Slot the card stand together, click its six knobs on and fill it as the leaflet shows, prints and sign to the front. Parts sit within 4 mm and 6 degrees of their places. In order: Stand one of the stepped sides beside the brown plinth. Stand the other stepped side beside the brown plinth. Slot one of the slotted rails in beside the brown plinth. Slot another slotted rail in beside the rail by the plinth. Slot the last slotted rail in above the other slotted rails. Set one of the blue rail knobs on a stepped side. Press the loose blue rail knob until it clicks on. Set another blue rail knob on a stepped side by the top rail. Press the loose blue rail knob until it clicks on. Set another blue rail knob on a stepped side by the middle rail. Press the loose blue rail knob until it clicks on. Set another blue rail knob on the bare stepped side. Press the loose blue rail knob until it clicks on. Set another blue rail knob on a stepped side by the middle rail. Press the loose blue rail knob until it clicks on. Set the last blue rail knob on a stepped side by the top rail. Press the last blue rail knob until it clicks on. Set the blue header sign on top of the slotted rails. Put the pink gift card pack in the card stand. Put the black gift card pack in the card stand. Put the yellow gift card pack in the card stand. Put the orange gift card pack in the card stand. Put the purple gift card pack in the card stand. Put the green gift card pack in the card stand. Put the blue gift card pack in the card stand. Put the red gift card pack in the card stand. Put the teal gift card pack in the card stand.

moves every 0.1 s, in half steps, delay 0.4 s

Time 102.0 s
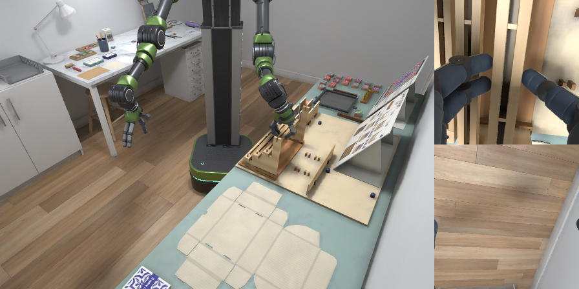C538 R408697513495598482469481407126t500425646i512574647m488574647e427608585 L573696512506598518582505443027t500523644i512479647m488479646e557636599

L501470508500498502500
L502444520500494502500
L502436550498480502500
L503446584496466500500
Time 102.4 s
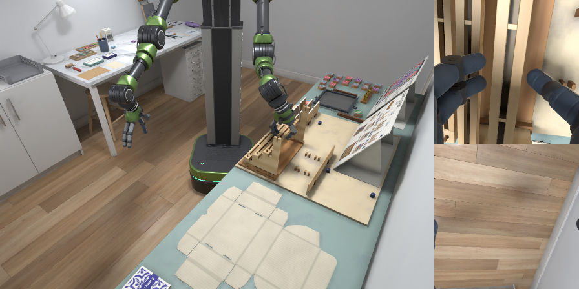C538 R408697513495598482469481407126t500425646i512574647m488574647e427608586 L573696512506598518582505443037t500528645i512473647m488474647e557636599

L505474612496456500500
L506496626496450500500
L508514630496448500500
L512520629494446500500
